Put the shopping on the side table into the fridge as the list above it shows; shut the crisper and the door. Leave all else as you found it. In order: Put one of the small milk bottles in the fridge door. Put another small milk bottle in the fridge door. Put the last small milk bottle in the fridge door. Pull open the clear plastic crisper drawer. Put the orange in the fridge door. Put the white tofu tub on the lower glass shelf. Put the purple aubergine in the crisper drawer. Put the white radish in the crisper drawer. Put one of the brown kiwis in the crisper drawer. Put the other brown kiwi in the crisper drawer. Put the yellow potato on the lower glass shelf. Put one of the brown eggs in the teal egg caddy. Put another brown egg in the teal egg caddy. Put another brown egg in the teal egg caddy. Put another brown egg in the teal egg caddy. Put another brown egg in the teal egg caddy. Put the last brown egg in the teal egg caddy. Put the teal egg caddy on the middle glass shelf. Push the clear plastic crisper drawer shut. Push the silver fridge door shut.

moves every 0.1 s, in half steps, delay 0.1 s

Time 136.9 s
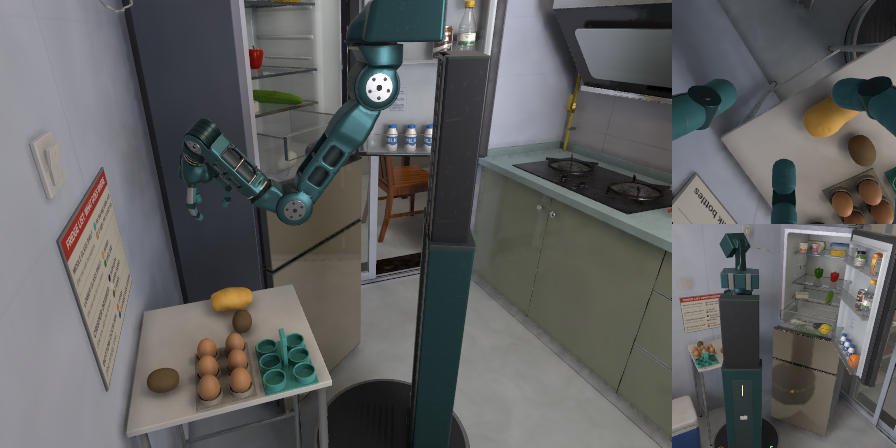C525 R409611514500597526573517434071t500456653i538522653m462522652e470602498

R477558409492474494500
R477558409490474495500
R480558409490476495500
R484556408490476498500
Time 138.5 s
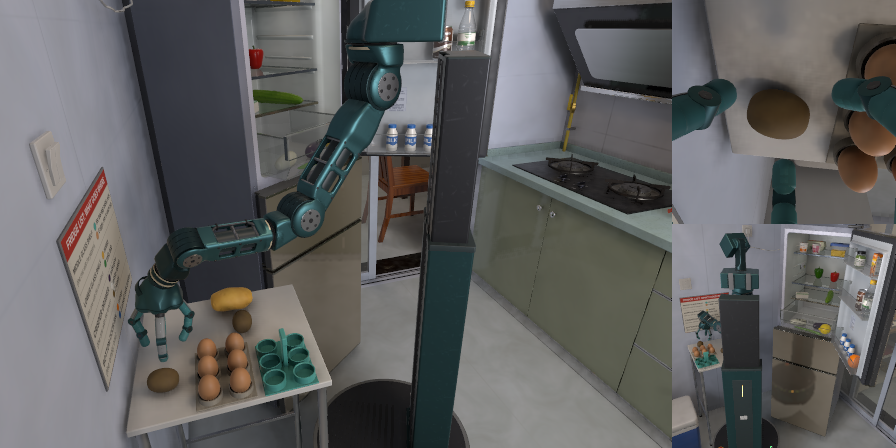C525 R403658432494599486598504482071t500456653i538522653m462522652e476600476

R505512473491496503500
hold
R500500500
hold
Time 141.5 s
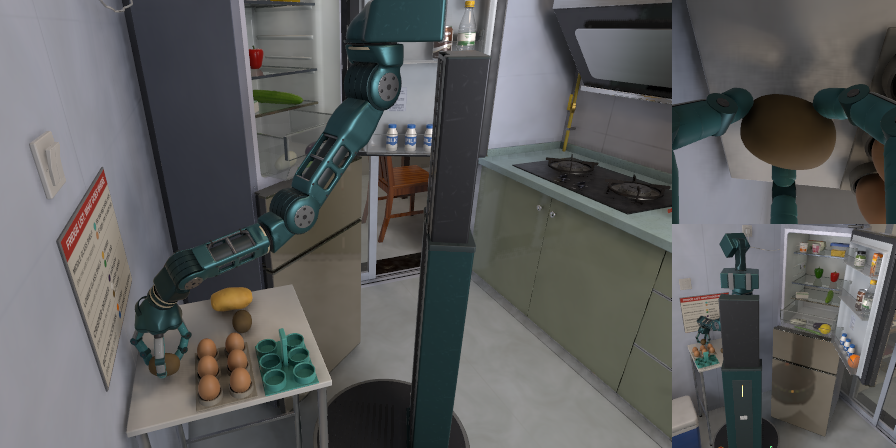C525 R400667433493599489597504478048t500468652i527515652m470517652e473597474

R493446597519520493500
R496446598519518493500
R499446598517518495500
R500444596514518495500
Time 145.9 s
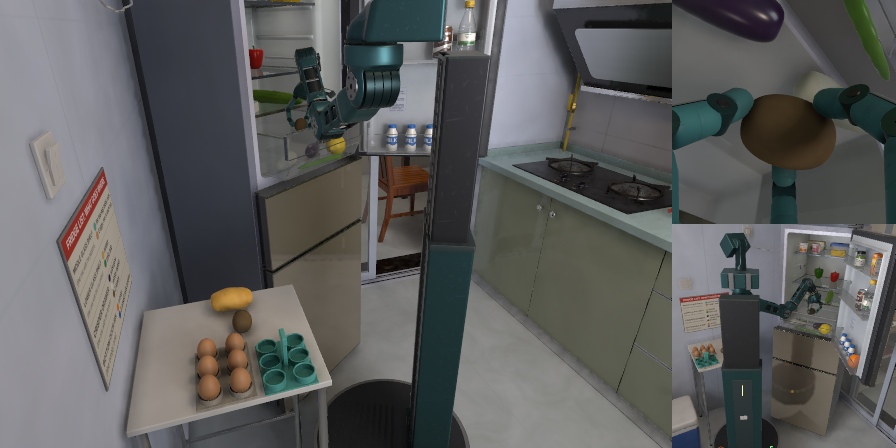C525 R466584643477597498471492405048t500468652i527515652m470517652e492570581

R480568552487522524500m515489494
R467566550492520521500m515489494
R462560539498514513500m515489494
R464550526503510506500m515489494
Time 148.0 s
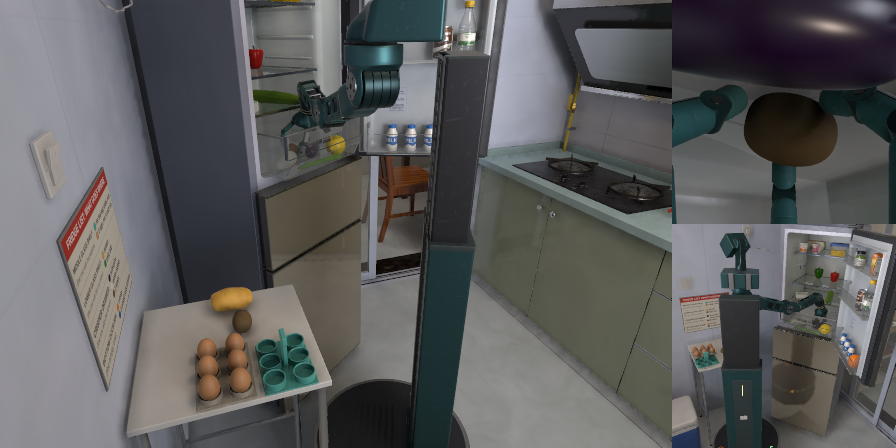C525 R456609659457590495457474414059t500463652i532518653m466520652e493562584

R533448491494494505500m498501500
R537440476490490512500m501500500
R532438461488482519500
R520440451489474524500t500498500i502501500m499500500
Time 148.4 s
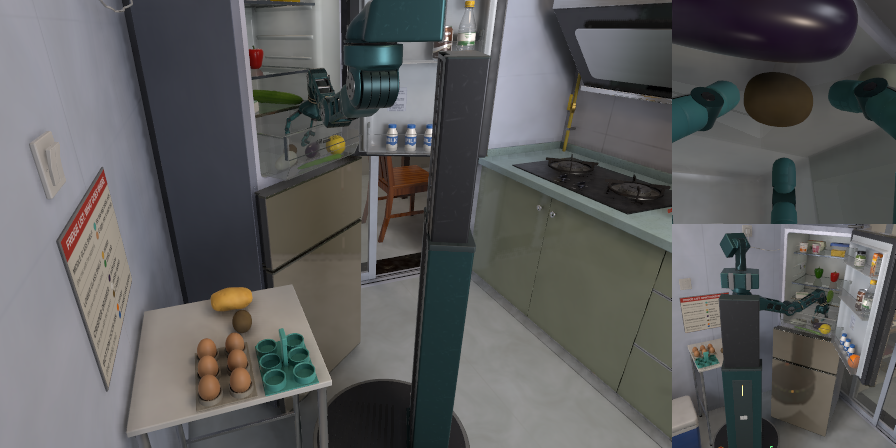C525 R463596654451586486466466412067t500458652i536521653m463521652e500563586

R502440446494472525500
R487440443496474528500
R479436437498474530500
R476434431501476530500
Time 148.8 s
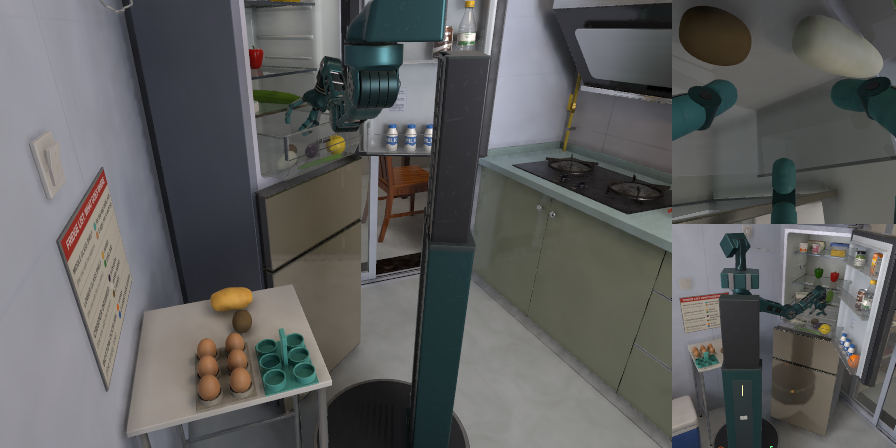C525 R462584643440576475488460409070t500457652i538522653m463522652e504566586

R475436424503476530500
R477440414506474530500
R480446409512472527500
R481452405515472524500
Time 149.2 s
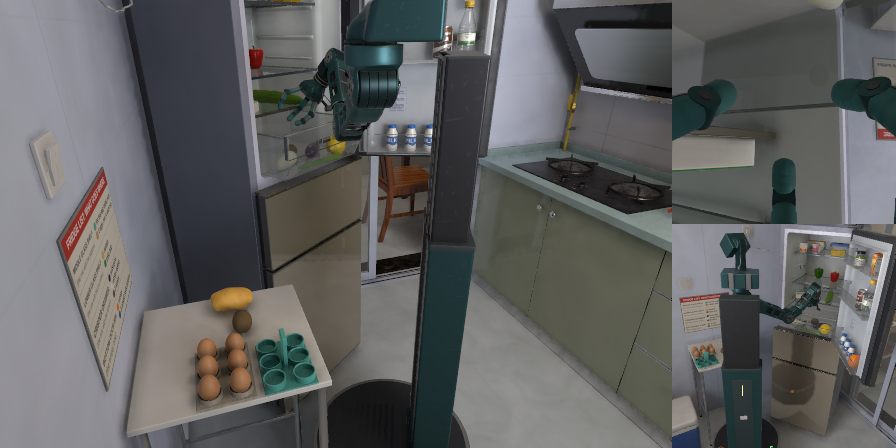C525 R457571626431564466513465407070t500457652i538522653m462522652e507573583

R483460403518474522500
R486468403521474519500
R486476403524474516500
R484482402525476515500
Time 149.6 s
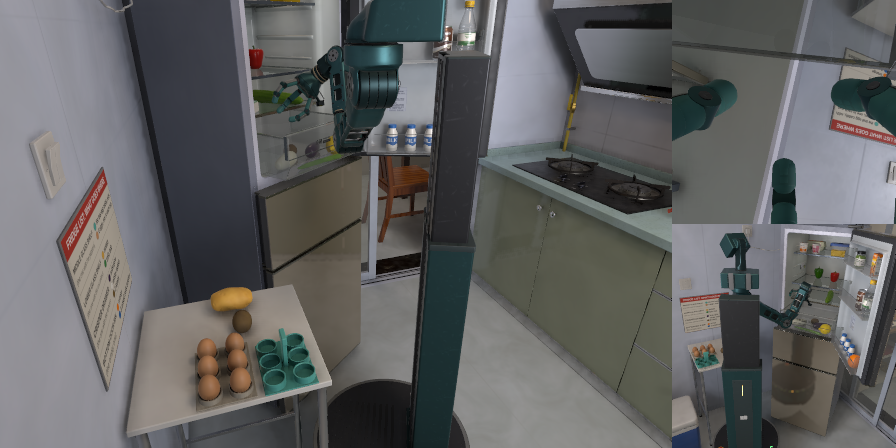C525 R454562605429559462535483408070t500457652i538522653m462522652e507581578

R483488398526476513500
R480496395527474511500
R473510396527474508500
R466522397524474505500
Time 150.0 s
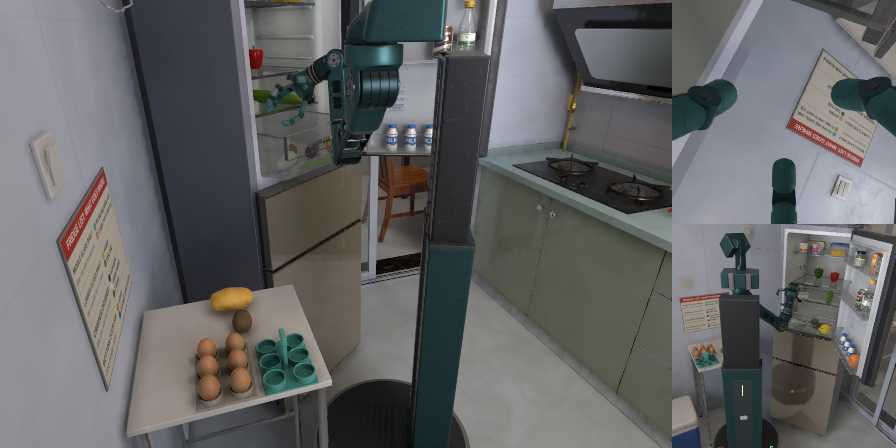C525 R450561583431561462551505414070t500457652i538522653m462522652e504589572

R460534403520474501500
R456542410517476498500
R453550415513478496500
R454556417509478492500
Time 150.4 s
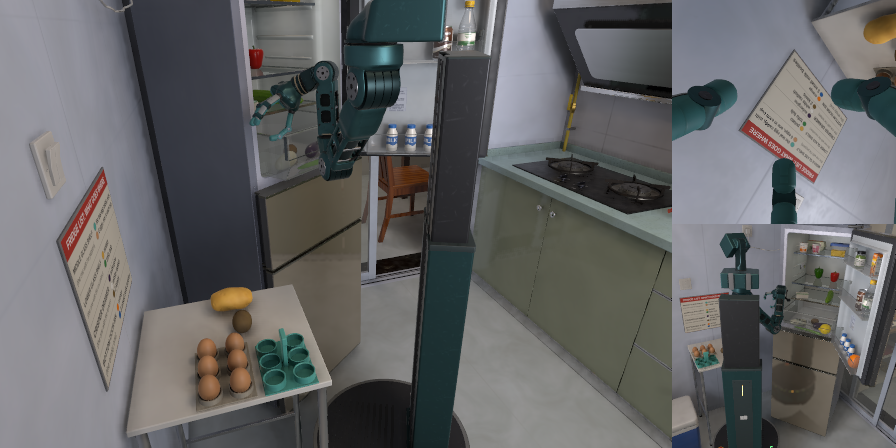C525 R442569562438567460566517427070t500457652i538522653m462522652e497597561

R457562420505480487500
R460566422500484486500
R464570424498486483500
R468572426496488479500
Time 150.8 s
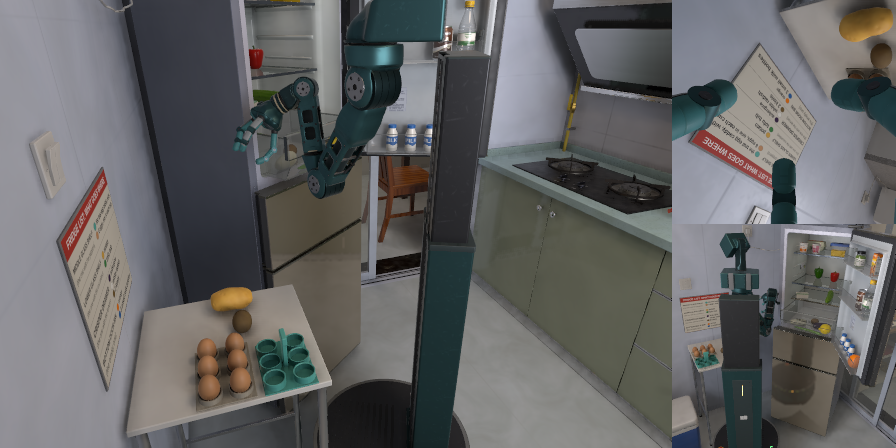C525 R433583545451574454577512437070t500457652i538522653m462522652e490604545

R474574426498490477500
R478576427498492477500
R481578427499494476500
R485578426501494475500
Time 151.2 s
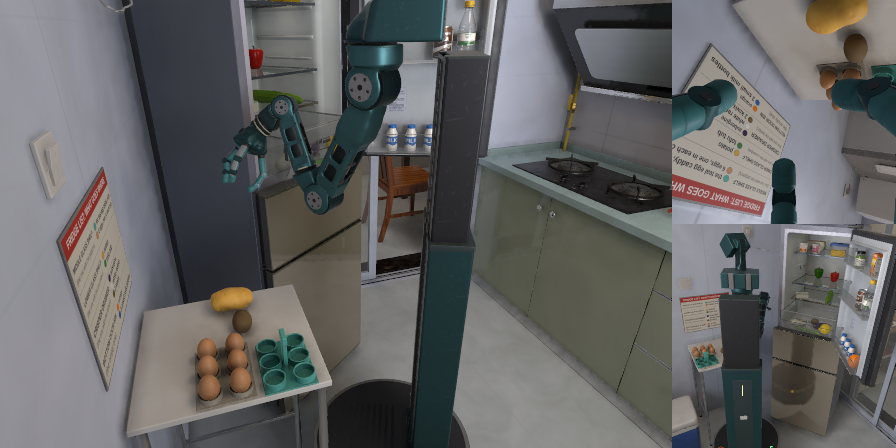C525 R428600528468580450582497443070t500457652i538522653m462522652e488610530

R489578425505494473500
R492580425509494475500
R495580425513494479500
R501578425515494481500
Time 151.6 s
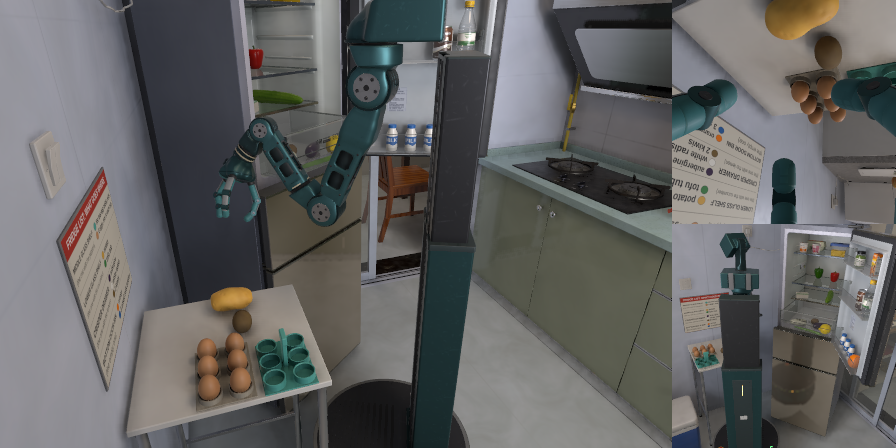C525 R426620510488588454583483447070t500457652i538522653m462522652e492614515

R505578424517492484500
R508578424523490487500
R512578425527488491500
R516578424527486494500
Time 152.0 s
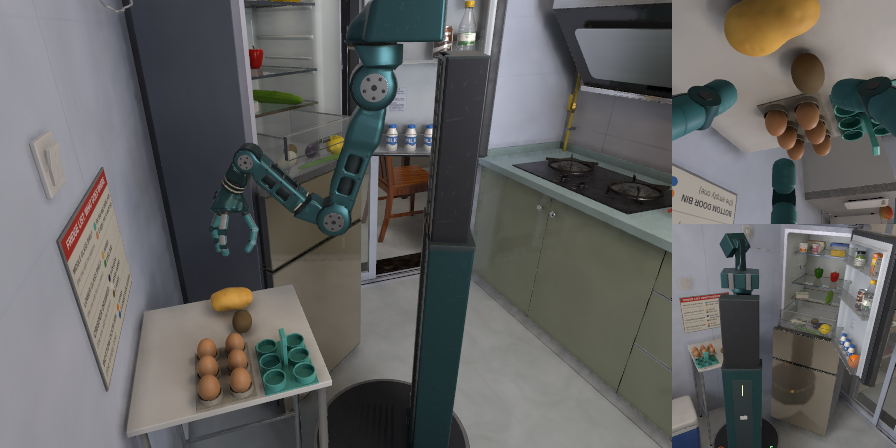C525 R428635496500594466584482449070t500457652i538522653m462522652e495615509

R519574424527482499500
R523572426528478504500
R525562433527478505500
R521552444522480506500
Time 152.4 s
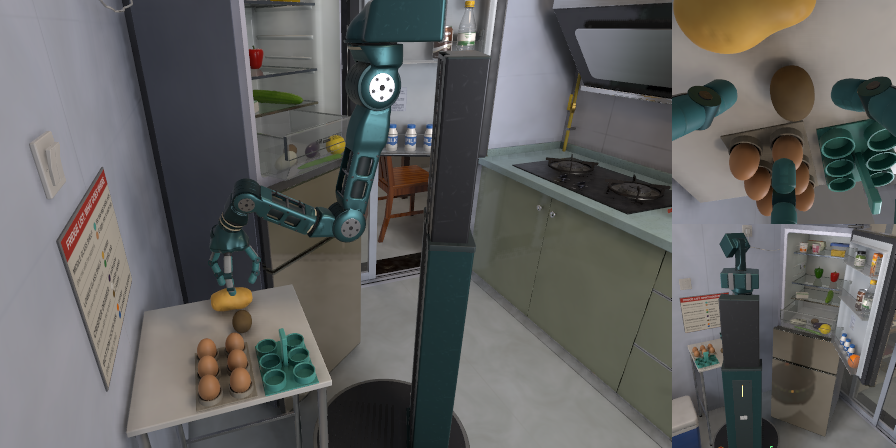C525 R432652480504599488591491459070t500457652i538522653m462522652e503617502

R518540458515482508500
R515528469511486506500
R509514483506492503500
hold
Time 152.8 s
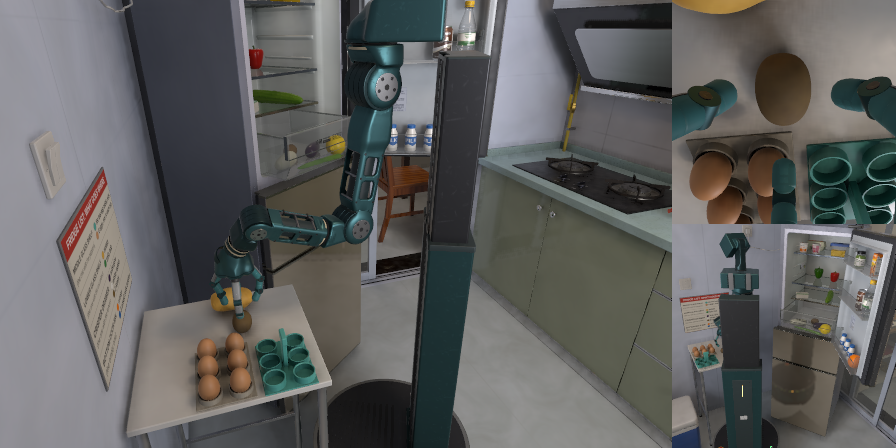C525 R436659472500600500595500470070t500457652i538522653m462522652e507618500

hold
hold
R500524500
R500546500
